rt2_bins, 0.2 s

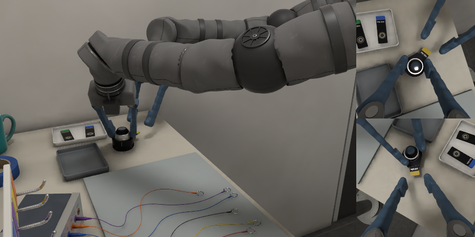R 718 -20 50, 12 52 -85, 97 -24 0, 41. L 738 57 49, 14 -48 -87, -96 -29 0, 38. Camera 346 811 415, 28 -88 -38, -96 -30 -3

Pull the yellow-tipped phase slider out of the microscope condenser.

0 128 129 127 128 128 128 171 128 128 129 128 128 128 198
